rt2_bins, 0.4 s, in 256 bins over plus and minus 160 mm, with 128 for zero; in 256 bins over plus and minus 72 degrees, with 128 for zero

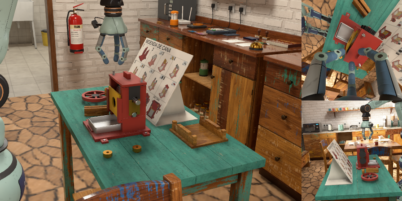R 389 148 262, 1 0 -100, 100 -1 1, 38, tips 0 -27 147, 24 13 147, -24 14 147. Base. Camera 27 -997 540, 38 86 -34, 92 -40 2

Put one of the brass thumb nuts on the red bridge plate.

0 111 90 103 128 128 128 186 128 128 128 128 128 128 128 128 128 128 128 128
